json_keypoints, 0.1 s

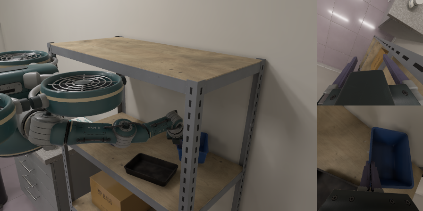R 566 -295 86, 52 25 -82, 56 -82 11, 2. L 227 277 33, 0 0 -100, 85 52 0, 80. Camera -254 -924 699, 68 63 -37, 69 -72 2
{"right": {"points": [503.2, -324.3, 184.0, 559.8, -285.9, 84.9, 572.2, -304.0, 87.4]}, "left": {"points": [226.8, 277.4, 153.0, 269.8, 303.3, 33.1, 184.3, 251.4, 32.9]}}

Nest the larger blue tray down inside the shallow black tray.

{"right": {"points": [486.1, -335.5, 204.4, 536.9, -289.1, 105.5, 550.7, -303.4, 107.9]}, "left": {"points": [226.8, 277.4, 153.0, 269.7, 303.4, 33.1, 184.3, 251.5, 33.0]}}
